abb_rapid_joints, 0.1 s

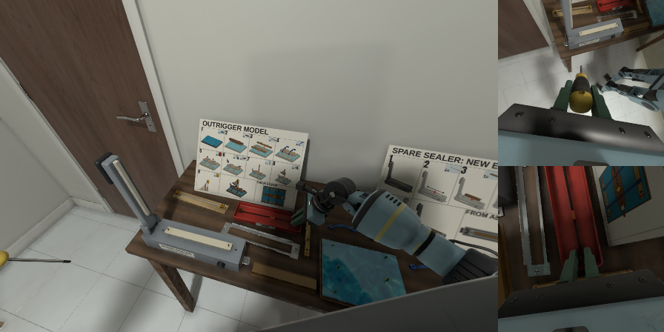R joints 40 43 -41 89 -111 66 -41, 482 -252 30, 20 43 -88, 91 -42 0, 13. L joints 100 100 -74 127 -67 78 -27, 316 390 352, 27 -39 -88, -82 -57 0, 33. Torso joints 508. Base. Head -10 41. Camera 108 -15 642, 74 -14 -66, -18 -98 0
T_ROB_R: MoveAbsJ [39.5,43.3,-41.2,89.4,-111.1,66.2,-41.0], vmax, fine, tool0;
T_ROB_R: g_MoveTo 13.2;
T_ROB_L: MoveAbsJ [100.2,100.0,-73.6,127.0,-67.1,78.1,-26.9], vmax, fine, tool0;
T_ROB_L: g_MoveTo 32.7;
Set_torso [508.4];
Set_base [0.0,0.0,0.0];
Set_head [-10.4,41.0];

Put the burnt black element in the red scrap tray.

T_ROB_R: MoveAbsJ [39.2,42.8,-41.4,88.3,-111.3,65.4,-41.8], vmax, fine, tool0;
T_ROB_R: g_MoveTo 0.1;
T_ROB_L: g_MoveTo 0.0;
Set_base [-0.1,0.1,0.0];
Set_head [-10.5,40.9];
